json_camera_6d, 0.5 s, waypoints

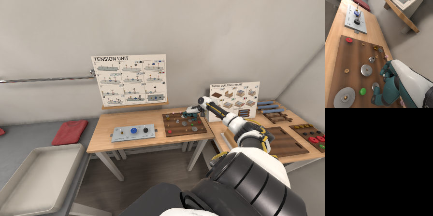R 212 89 860, -1 74 67, -87 -33 35, 23, tips 16 21 107, 17 73 108, 6 44 74, -10 40 66, -21 39 59. Base. Head -37 41. Camera 1483, 1 -74 -67
{"arm": {"position": [0.212, 0.089, 0.860], "rotation": [-0.484, 0.584, -0.652, -0.875, -0.332, 0.353], "gripper": 0.023, "thumb": [0.016, 0.021, 0.107], "index": [0.017, 0.073, 0.108], "middle": [0.006, 0.044, 0.074], "ring": [-0.010, 0.040, 0.066], "little": [-0.021, 0.039, 0.059]}, "base": [0.000, 0.000, 0.000], "head": [-0.642, 0.719]}

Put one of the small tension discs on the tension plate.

{"arm": {"position": [0.226, 0.092, 0.871], "rotation": [-0.479, 0.586, -0.654, -0.878, -0.328, 0.348], "gripper": 0.023, "thumb": [0.016, 0.021, 0.106], "index": [0.016, 0.073, 0.108], "middle": [0.006, 0.044, 0.075], "ring": [-0.010, 0.041, 0.066], "little": [-0.021, 0.039, 0.059]}, "base": [0.000, 0.000, 0.000], "head": [-0.642, 0.719]}
